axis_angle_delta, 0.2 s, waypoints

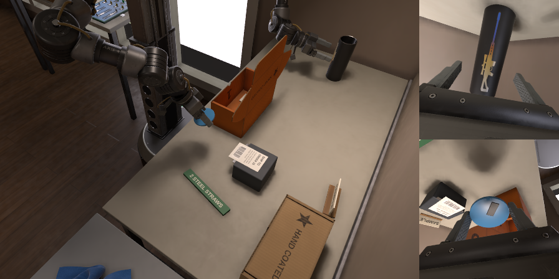R 429 -367 162, 28 39 -88, -91 40 -11, 74. L 647 322 131, 91 32 -27, -33 94 0, 106. Base. Camera 840 -955 884, -35 54 -76, 83 55 1

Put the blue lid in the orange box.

right position: 0.5 5.6 0.8; rotation: -0.49 -0.05 0.87 6.9; gripper: 7.2
left position: 0.0 0.0 0.0
base: 0.0 0.0 0.0
